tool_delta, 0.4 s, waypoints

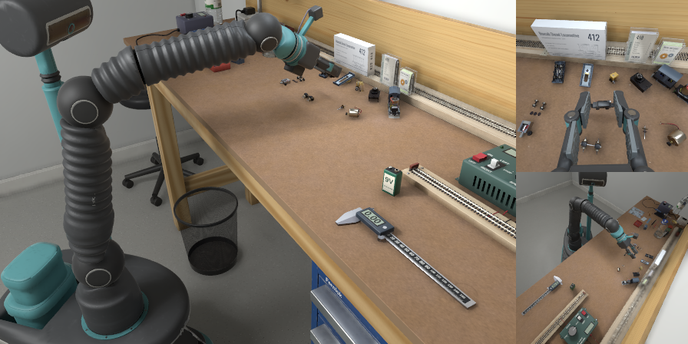R 150 386 1053, 66 55 51, 61 0 -79, 33. Camera 1359, -3 54 84, 100 6 0

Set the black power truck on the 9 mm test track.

R510614446493500504494
